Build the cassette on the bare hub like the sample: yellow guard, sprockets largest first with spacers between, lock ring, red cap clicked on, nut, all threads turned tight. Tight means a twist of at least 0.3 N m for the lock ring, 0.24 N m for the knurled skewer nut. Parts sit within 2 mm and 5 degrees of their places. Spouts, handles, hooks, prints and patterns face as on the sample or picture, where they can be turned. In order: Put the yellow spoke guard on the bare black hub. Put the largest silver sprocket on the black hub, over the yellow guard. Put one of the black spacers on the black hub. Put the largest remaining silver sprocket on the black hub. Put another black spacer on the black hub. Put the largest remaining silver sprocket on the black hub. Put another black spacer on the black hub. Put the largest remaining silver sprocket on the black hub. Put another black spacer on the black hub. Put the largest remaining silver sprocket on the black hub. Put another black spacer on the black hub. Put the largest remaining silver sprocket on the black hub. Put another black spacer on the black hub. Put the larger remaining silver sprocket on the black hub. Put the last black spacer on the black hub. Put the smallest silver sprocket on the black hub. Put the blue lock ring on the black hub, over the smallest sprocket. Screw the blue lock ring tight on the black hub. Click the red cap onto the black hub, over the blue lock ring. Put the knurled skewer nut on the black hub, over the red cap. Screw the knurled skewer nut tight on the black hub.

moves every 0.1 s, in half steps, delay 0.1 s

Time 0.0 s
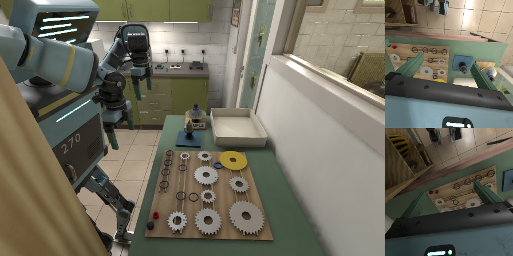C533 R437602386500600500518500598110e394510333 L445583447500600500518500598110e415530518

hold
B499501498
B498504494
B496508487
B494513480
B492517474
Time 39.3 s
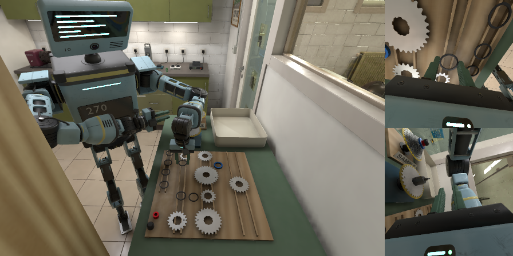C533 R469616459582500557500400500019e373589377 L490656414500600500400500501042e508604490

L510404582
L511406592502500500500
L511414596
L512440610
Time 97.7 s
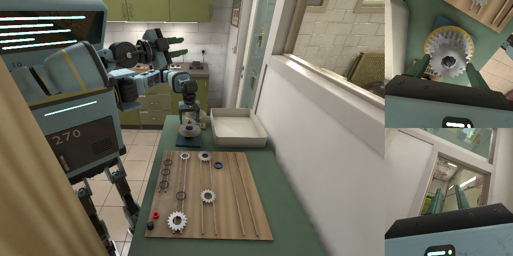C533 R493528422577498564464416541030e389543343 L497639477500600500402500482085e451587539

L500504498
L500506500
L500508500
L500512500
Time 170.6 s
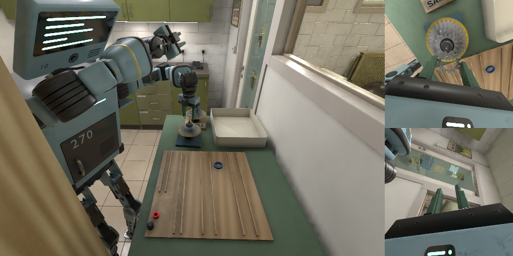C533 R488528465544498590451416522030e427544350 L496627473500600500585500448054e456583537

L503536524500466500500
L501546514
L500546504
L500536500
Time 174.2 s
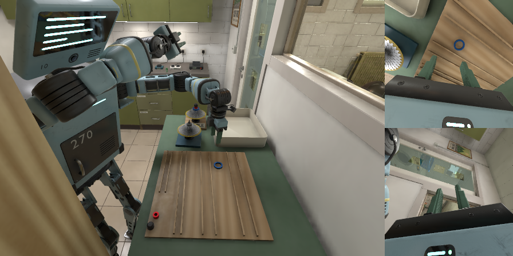C533 R489528465544498590451416522030e427543350 L532636424499600500519500402056e488585487

L522612469500542500500
L513602483500520498500
L506578494498506498500
L502556500
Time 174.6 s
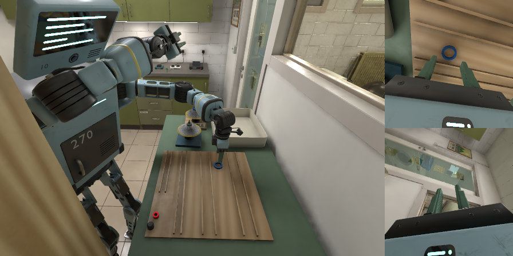C533 R489528465544498590451416522030e427543350 L535655419499600500499500400056e488593480

L500530502500500498500
hold
hold
hold
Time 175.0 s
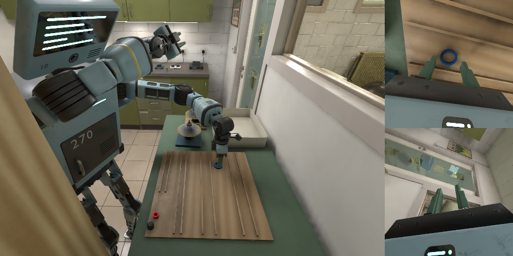C533 R488528465544498590451416522030e427543350 L535660419500600500499500400056e488596479

L500518500
L500532500
L498534500
L500520498
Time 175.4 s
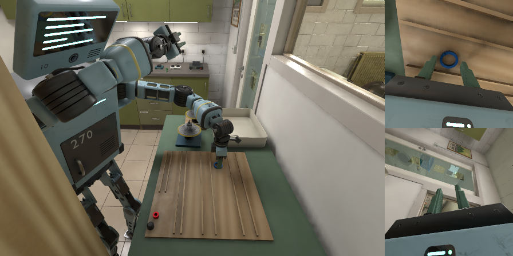C533 R489528465544498590451416522030e427544350 L535665419500600500499500400056e488599479

L500514498
L500508500500500500478
hold
hold
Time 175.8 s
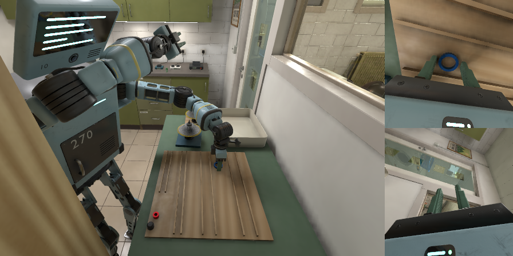C533 R488528465544498590451416522030e427543350 L535668419500600500499500400056e488600478

hold
hold
hold
hold
hold
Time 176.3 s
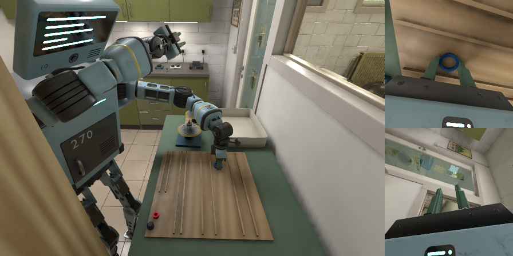C533 R488528465544498590451416522030e427543350 L535668419500600500499500400043e488600478

hold
L500472502
L498444502500498500500
L496416506500490500500
L491406515500478500500
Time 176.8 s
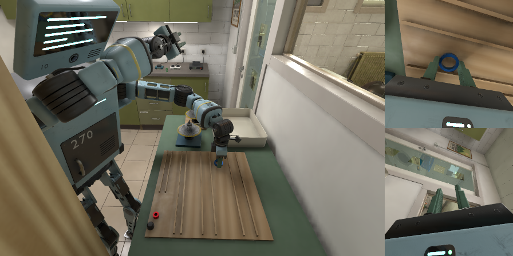C533 R489528465544498590451416522030e427543350 L535662420500600500499500400043e488597480

L485392523500458500500
L480388533500440502500
L472396546500432502500e491450553
L463412558500430500500
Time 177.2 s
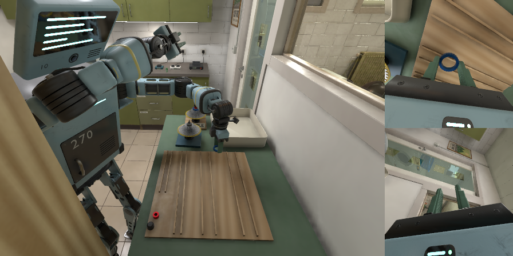C533 R488528465544498590451416522030e427544350 L532639424500600500528500404043e488588487

L446446579500430500500
L435476600500430500500
L428496610500430502500
L426500610500432502500
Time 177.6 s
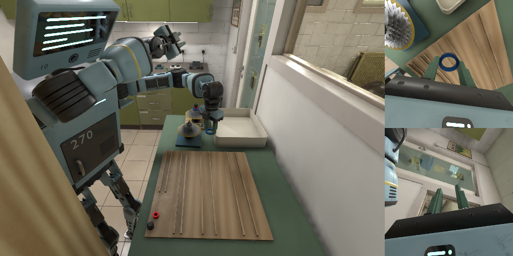C533 R488528465544498590451416522030e427544350 L519626443501600500576499435043e478582512

L426500610500432502500
L428502610500432502500
L433508602500434502500
L442518585500440502500
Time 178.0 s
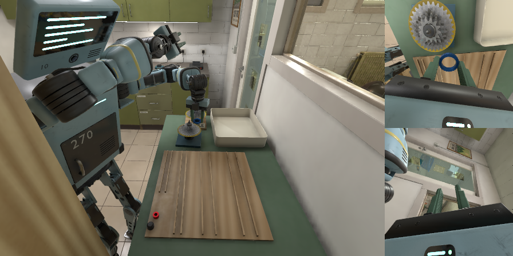C533 R488528465544498590451416522030e427544350 L506626464501600500597499474043e466583529

L461534558500462502500
L480546529
L493546510
L498538502500500500500
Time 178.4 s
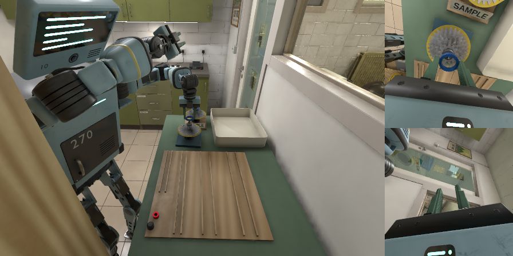C533 R488528465544498590451416522030e427544350 L497633477500600500600500503043e453584540

L500522500
hold
hold
hold
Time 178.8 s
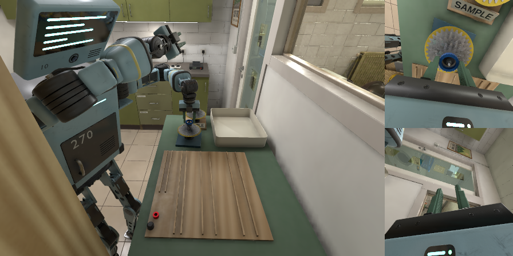C533 R488528465544498590451416522030e427543350 L497638477500600500600500503043e452585540

hold
L502502500
L500504500
L500508498
L500510500
L500510500
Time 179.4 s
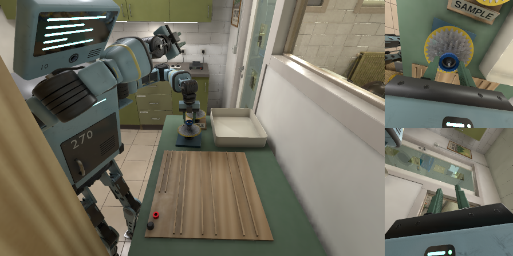C533 R488528465544498590451416522030e427543350 L497639477500600500600500503043e452585540

L500512500
L500510500
hold
hold
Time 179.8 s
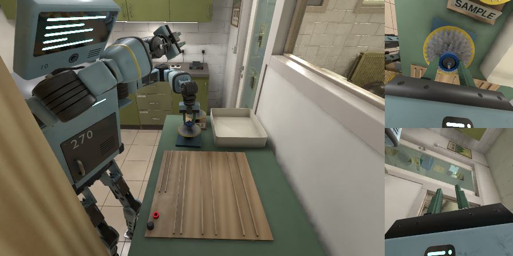C533 R488528465544498590451416522030e427543350 L497641477500600500600500503043e452585540

L500504500500544500500
L500504500500588500500
L500504500500606500500
L500504500500610500500
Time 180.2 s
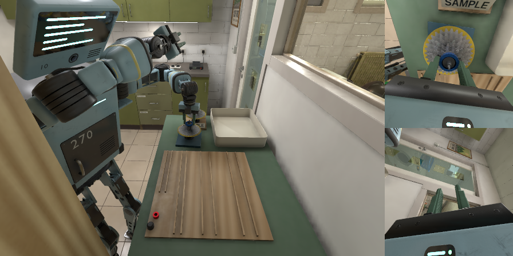C533 R488528465544498590451416522030e427544350 L497641477500600500593500463043e452585540

L502504500500610500500
L502504500500608502500
L502504500500608502500
L502504500500610500500
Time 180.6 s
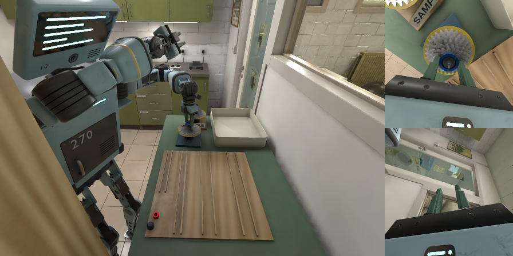C533 R488528465544498590451416522030e427544350 L497641477500600500548500412043e452586540

L502504500500610500500e500492502
L502504498500608500500
L502504498500610500500
L502504498500610500500
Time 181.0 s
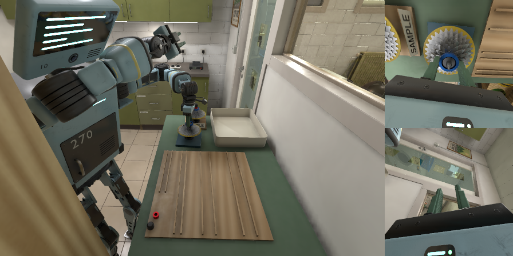C533 R488528465544498590451416522030e427543350 L497641477500600500470500404043e452585540

L502504498500610500500
L502502498500610500500
L502502498500610502500
L502502498500610502500
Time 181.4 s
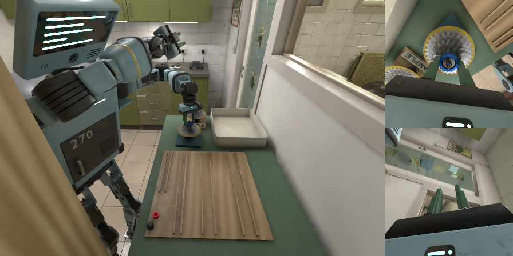C533 R488528465544498590451416522030e427544350 L497641477500600500407500464043e452585540

L500502498498608500500
L500502498498608500500
L500502498500608502500
L500502498500608502500
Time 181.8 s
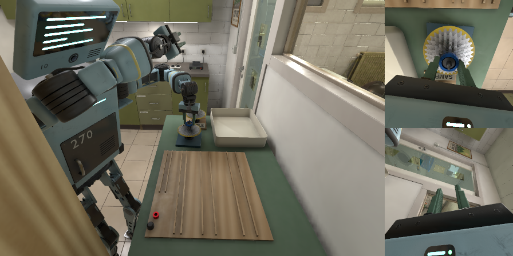C533 R488528465544498590451416522030e427543350 L497641477500600500405500532043e452585540

L500502498500610502500
L500502498500610502500
L500502498500610502500
L500502498500608502500
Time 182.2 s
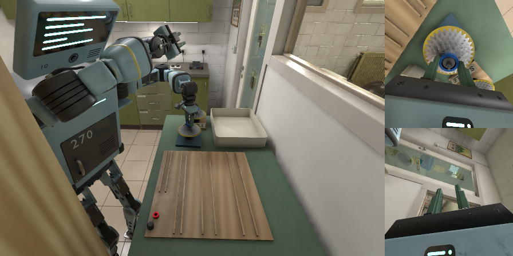C533 R488528465544498590451416522030e427543350 L497641477500600500457500590043e452585540

L500502498500608502500
L500502498500608502500
L500502498500608502500
L500502498500602500500
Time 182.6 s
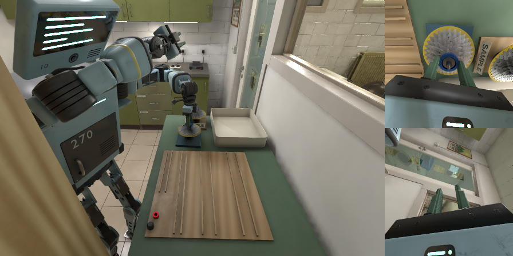C533 R488528465544498590451416522030e427543350 L497641477500600500544500590043e452586540

L500502498500564500500e502494500
hold
L500502498500504500500
hold
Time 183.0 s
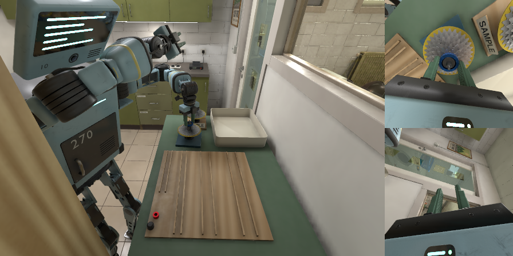C533 R488528465544498590451416522030e427544350 L497641477500600500574500567043e452585540

hold
L500502498500500500510
hold
hold
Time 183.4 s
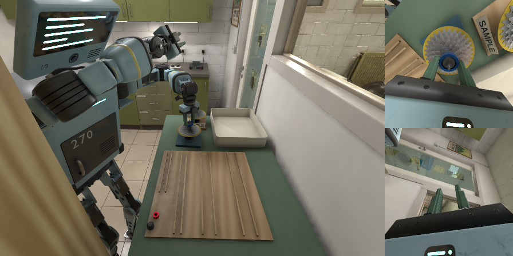C533 R488528465544498590451416522030e427543350 L497641477500600500575500566051e452585540

hold
L500500500500492500500
L500500500500454500500
L500500500500412500500
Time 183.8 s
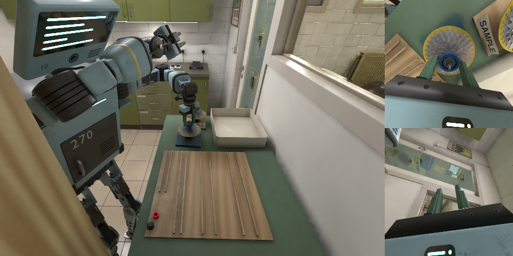C533 R488528465544498590451416522030e427543350 L497641477500600500573500568053e452585540

L500500500500392500500
L500500500500388500500
L500500500500390500500
L500500500500390500500
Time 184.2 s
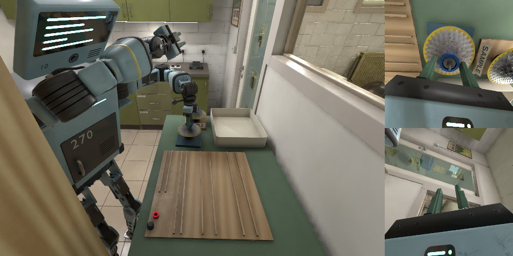C533 R488528465544498590451416522030e427543350 L497641477500600500500500600053e452585540

L500500500500390500500
L500500500500390500500
L500500500502388498500
L500500500502388498500
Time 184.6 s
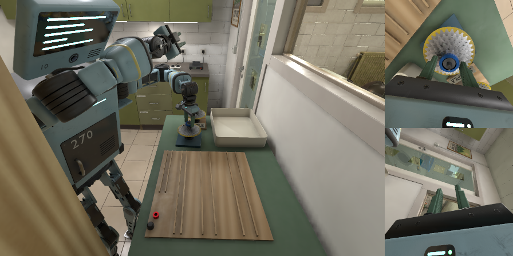C533 R488528465544498590451416522030e427543350 L497641477500600500435500576053e452585540

L500500500500388500500
L500500500500390500500
L500500500500390500500
L500500500500388498500e500494500
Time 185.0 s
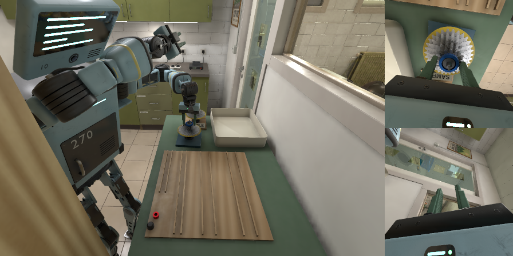C533 R488528465544498590451416522030e427543350 L497641477500600500400500493053e453586540

L500498500500390498500
L500498500500390498500
L498502500500390500500
L500500500500388500500
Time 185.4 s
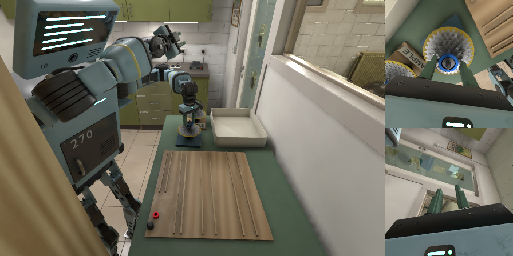C533 R488528465544498590451416522030e427544350 L497641477500600500437500422053e452585540

L500500500500390500500
L500500500500388500500
L500500500500390500500
L500500500500388500500
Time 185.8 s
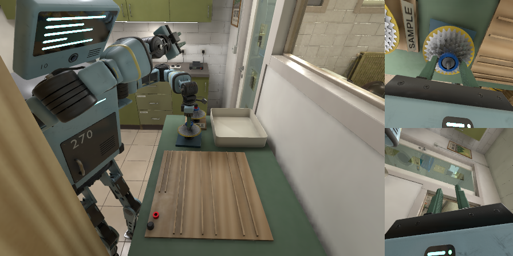C533 R488528465544498590451416522030e427543350 L497641477500600500514500401053e452585540

L500500500500388498500
L500500500502390498500
L500500500500390500500
L502500500500388500500
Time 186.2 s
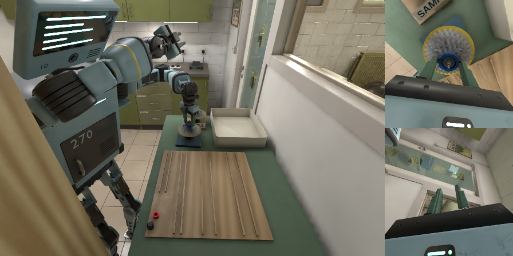C533 R488528465544498590451416522030e427543350 L497641477500600500582500443053e452586540

L500500502500388500500e500492502
L500500500500398500500
L500498500500432500500
L500500500500474500500
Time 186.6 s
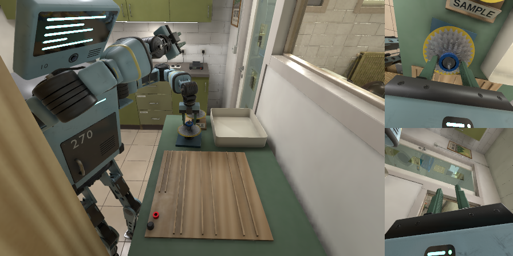C533 R489528465544498590451416522030e427544350 L497641477500600500600500509053e452585540

L500500500
L500500500500500500481
hold
hold
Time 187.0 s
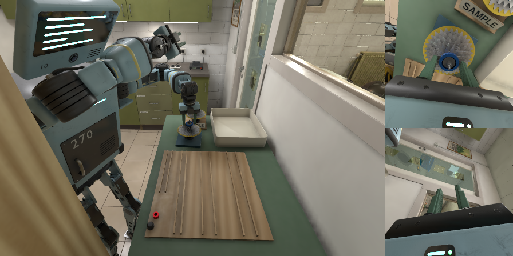C533 R488528465544498590451416522030e427543350 L497641477500600500598500521052e452585540

hold
L500500500500508500500
L500500500500546500500
L500500500500588500500
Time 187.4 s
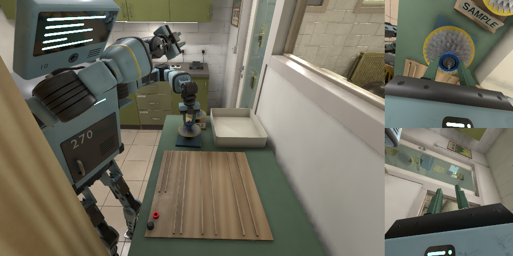C533 R488528465544498590451416522030e427543350 L497641477500600500598500519043e452585540

L500500500500608500500
L500500500500610500500
L500500500500610502500
L500500500500610502500
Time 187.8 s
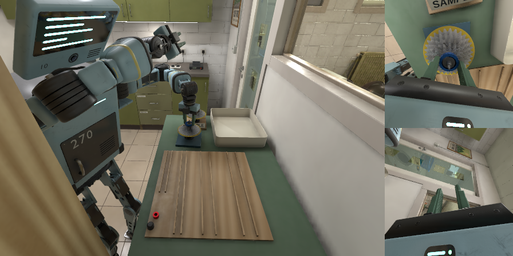C533 R488528465544498590451416522030e427543350 L497641477500600500586500449043e452585540

L502500500500612502500
L502500500500612502500
L502500498500612500500
L502500498500610500500
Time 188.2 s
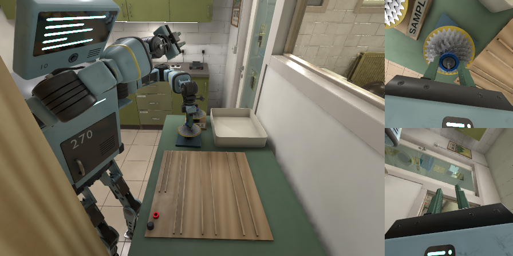C533 R488528465544498590451416522030e427543350 L496641477500600500521500402043e452585540

L502500498500612500500
L502500498500610500500
L502500498500610500500
L502500498500610500500
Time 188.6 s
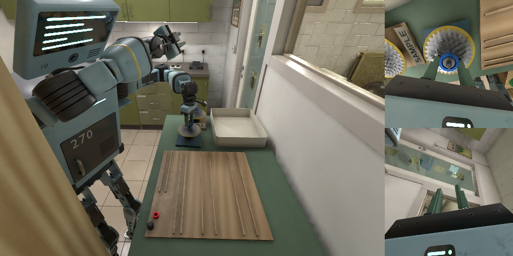C533 R488528465544498590451416522030e427543350 L497641477500600500443500418043e452585540

L502500498500612500500
L500500496500612500500
L500500496500612500500e502494500
L500500496500612502500
